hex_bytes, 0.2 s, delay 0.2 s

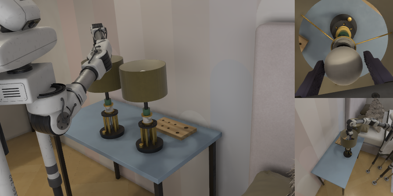R -280 407 1569, 0 100 1, -100 0 -5, 68. Base. Camera 802, -3 35 94, 100 8 0

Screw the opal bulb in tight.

8018037FD7FF7F133260E800800800
